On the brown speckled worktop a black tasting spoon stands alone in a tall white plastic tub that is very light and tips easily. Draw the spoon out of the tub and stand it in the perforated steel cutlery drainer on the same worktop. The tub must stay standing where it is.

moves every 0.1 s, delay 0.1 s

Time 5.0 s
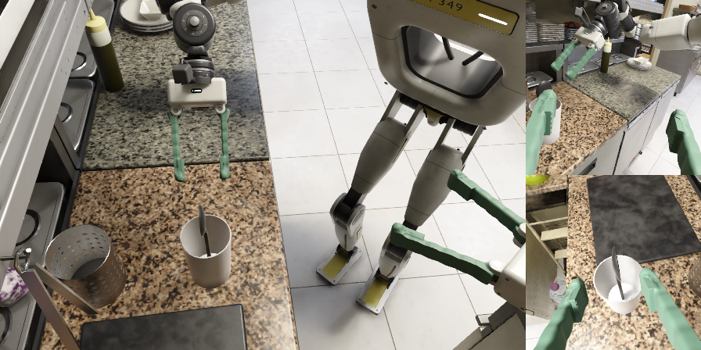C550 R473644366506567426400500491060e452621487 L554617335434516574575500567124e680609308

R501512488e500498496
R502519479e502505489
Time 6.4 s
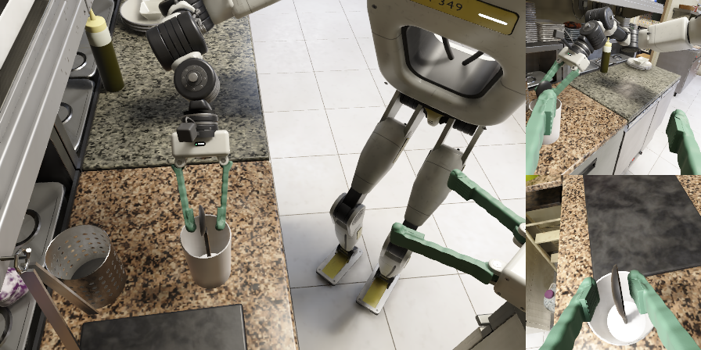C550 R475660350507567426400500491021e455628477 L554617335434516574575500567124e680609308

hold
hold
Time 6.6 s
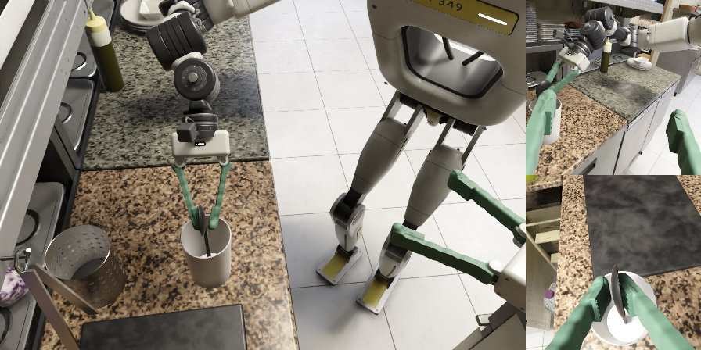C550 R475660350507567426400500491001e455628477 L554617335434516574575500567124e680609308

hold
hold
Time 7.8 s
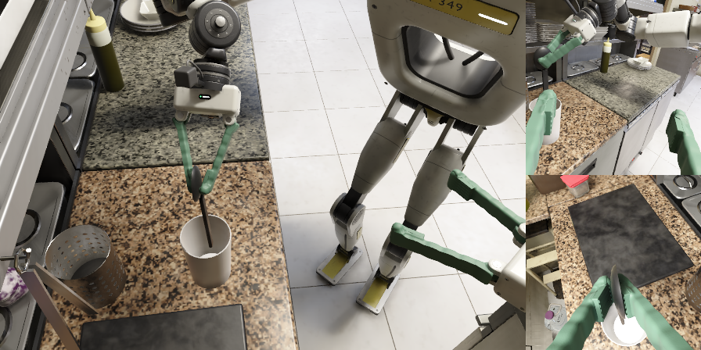C550 R474629350488566426401500516000e453609463 L554617335434516574575500567124e680609308

R500470499500512503500e499441486
R491473498500514504500e501440489
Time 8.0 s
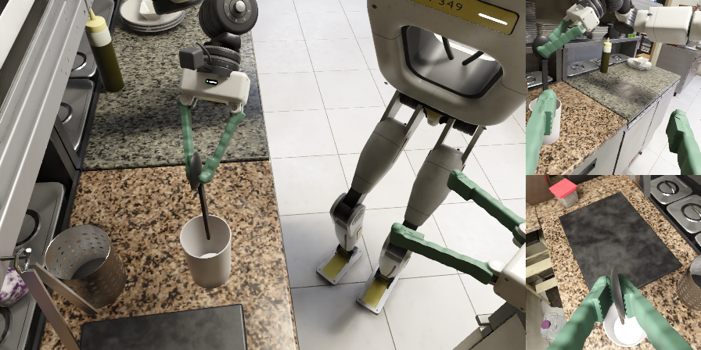C550 R474623349480565427403497525000e453596460 L554616334434516574575500567124e680609308

R481479498499516506500e506441490
R474485497498517508500e508450490
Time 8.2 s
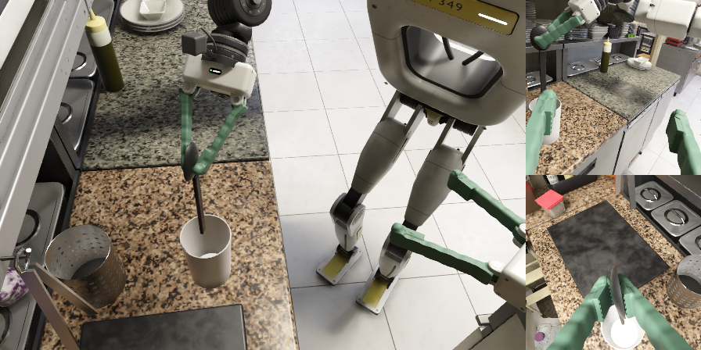C550 R470618349468564430407494536000e454584458 L555616335434516574575500567124e680609308

R472493496498517508500e511460486
R471499496497517508500e513467483
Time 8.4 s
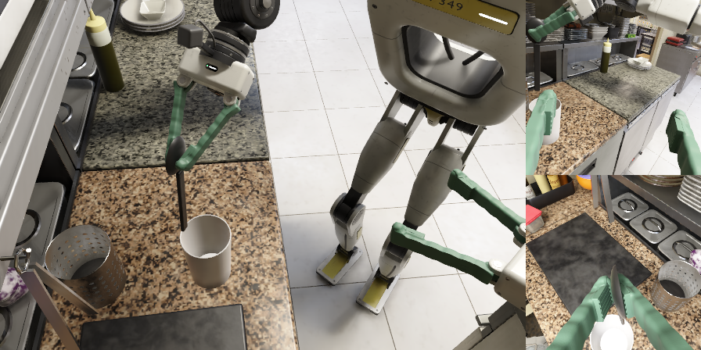C550 R464616348456561434413489548000e456575455 L555617335434516574575500567124e680609308

R471501496497516509500e516469481
R469503496496516509500e518472480
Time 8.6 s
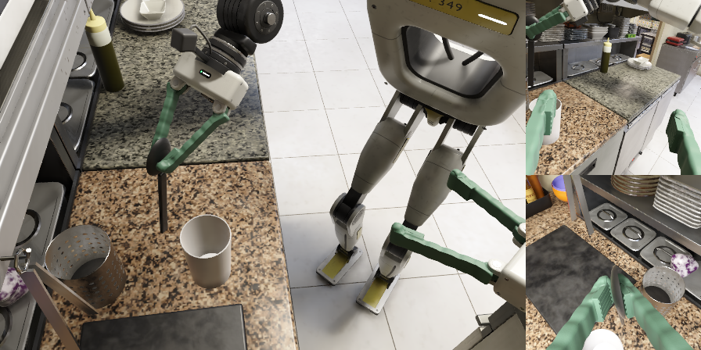C550 R459617348447557437419486556000e457571454 L554617335434516574575500567124e680609308

R466501496495517508500e520476476
R460503496496517506500e519482478
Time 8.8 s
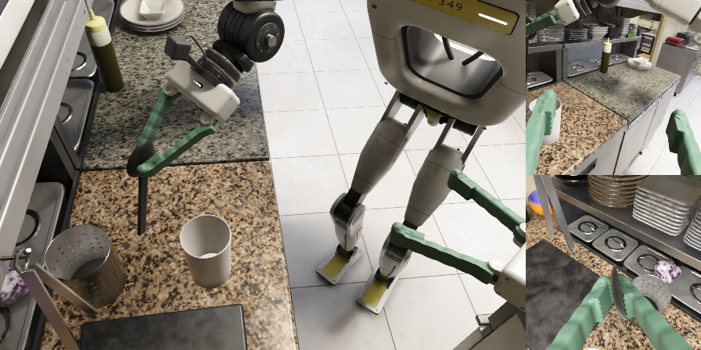C550 R450617347433550444430483569000e463563447 L555616335434516574575500567124e680609308

R454504494496515505500e518482482
R453509494496512503500e514485489
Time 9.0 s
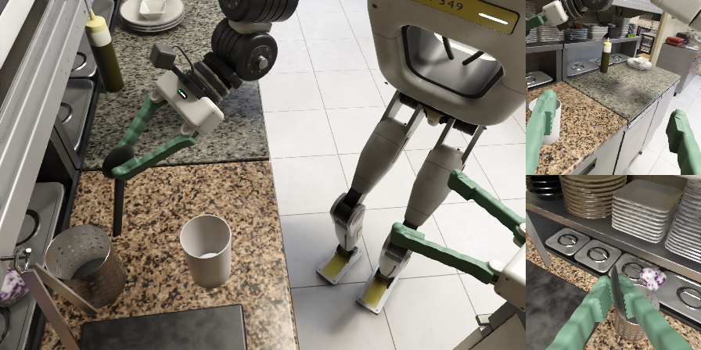C550 R443617346427546450437482575000e465561445 L555616335434516574575500567124e680609308

R456515495497508501500e505498493
R470518497e497508497
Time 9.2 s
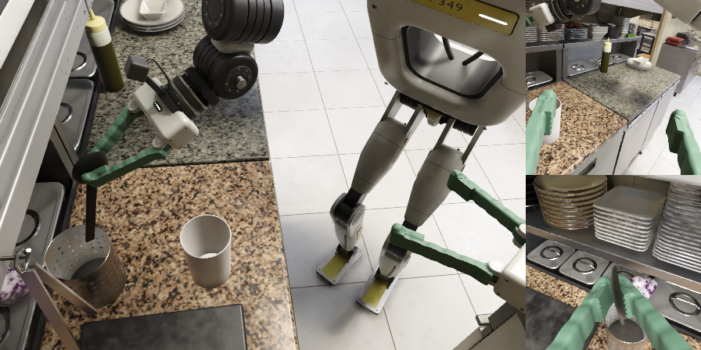C550 R432619344422543455444484581000e468558442 L555617334434516574575500567124e680609308

R486521498
R496515499500500499500
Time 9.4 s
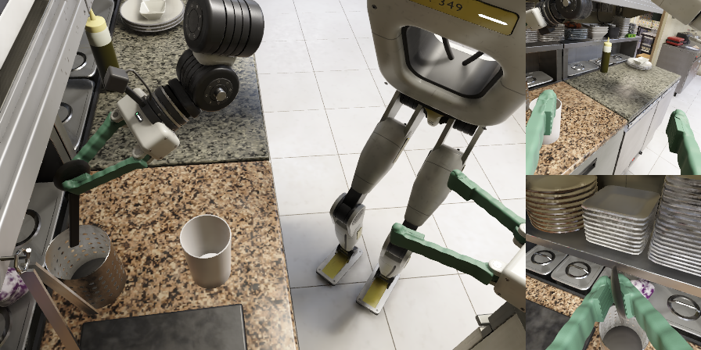C550 R426625344421543456445484582000e468560442 L554617335434516574575500567124e680609308

hold
hold
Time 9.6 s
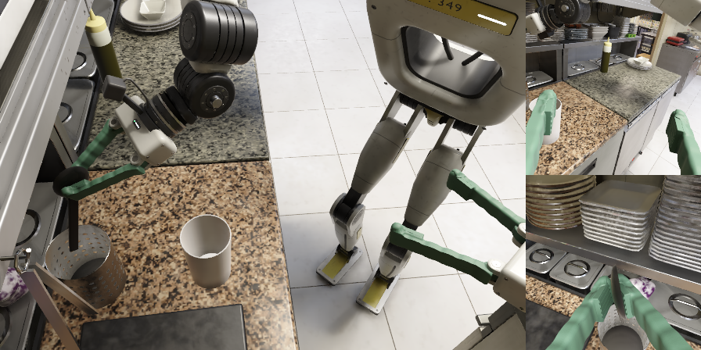C550 R426626344421544456446485582000e468561441 L554617335434516574575500567124e680609308

hold
hold
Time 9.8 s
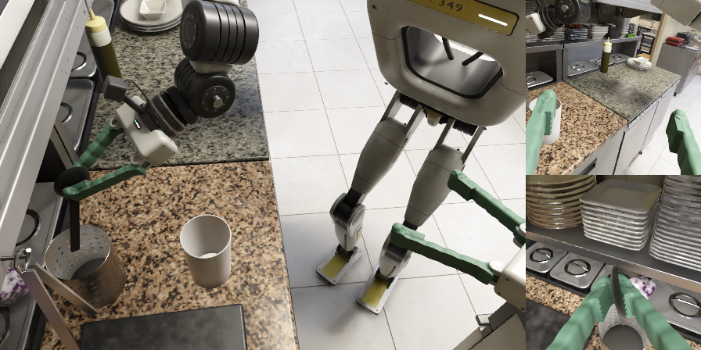C550 R426626344421544456445485582000e467561441 L555617335434516574575500567124e680609308

hold
R500509501
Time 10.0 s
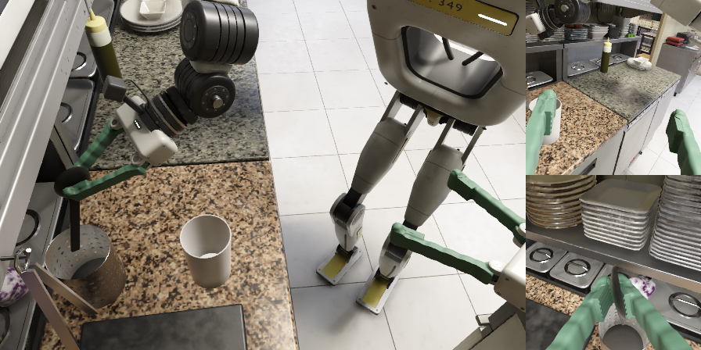C550 R426626344421544456445485582000e467561441 L554617335434516574575500567124e680609308

R499517501
R496527502500500498500
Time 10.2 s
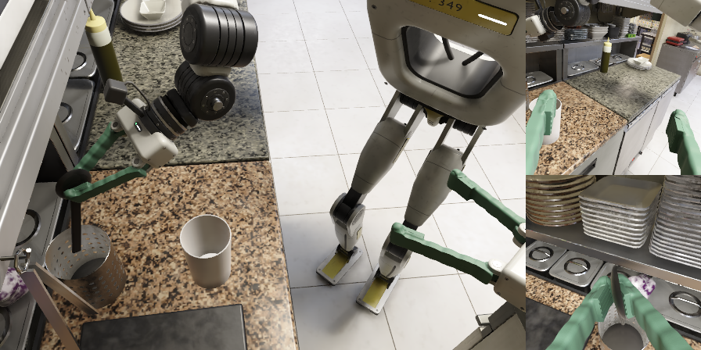C550 R426630344422544456445484582000e467563441 L555617335434516574575500567124e680609308

R491533501501500495500
R485537500501499491500
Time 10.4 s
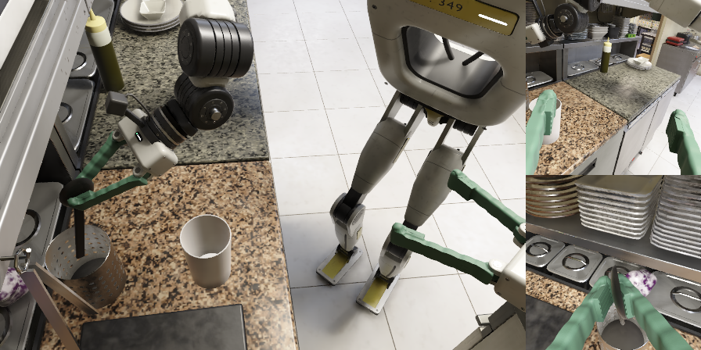C550 R424637344423547457445486583000e465567441 L555617335434516574575500567124e680609308

R480536498502499487500e490514510
R480535497502499486500e492512507
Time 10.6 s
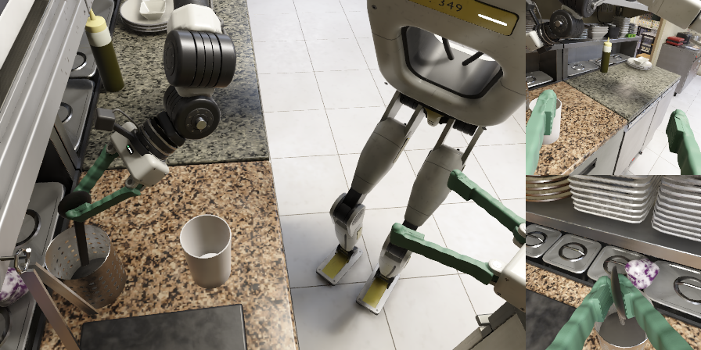C550 R421643344426552457444489582000e464569442 L554617334434516574575500567124e680609308

R482533497502499487500
R487527498501500491500
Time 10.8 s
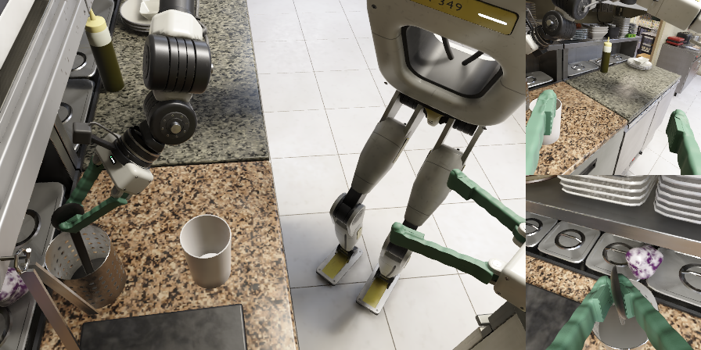C550 R416653343434562458443494582000e462574443 L554617335434516574575500567124e680609308

R492519498500500494500
R496514499
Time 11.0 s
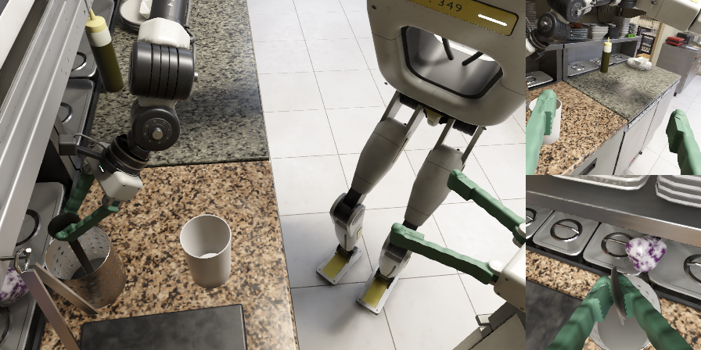C550 R414657343436565459443497582000e462576443 L554617334434516574575500567124e680609308

R498511500500499498500
R499505500
